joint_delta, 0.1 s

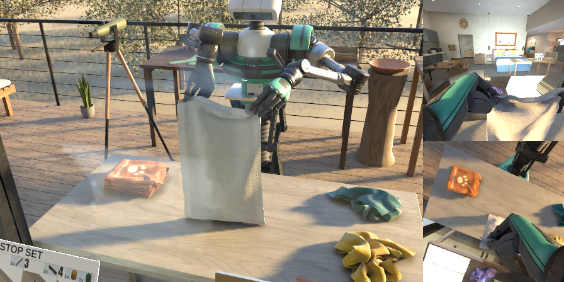R joints 111 -3 -103 30 96 -96 -135, 649 -86 1267, 74 -28 -61, -62 6 -78, 0, tips 16 40 124, 22 51 126, 3 49 126, -13 47 122, -27 47 109. L joints 69 49 -54 96 50 -43 69, 648 140 1259, 42 -60 -68, -90 -22 -37, 0, tips 18 -46 123, 22 -56 127, 3 -46 125, -12 -47 122, -27 -47 109. Torso joints 376. Base. Camera 1795 398 1733, -84 -30 -45, -32 95 -4

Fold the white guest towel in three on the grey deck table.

R495520503545500495528500t505538477i496476488m502487492r500500500l500500499 L488518499517516499492500t503467478i496531486m503510494r500500500l500499500 B500500500
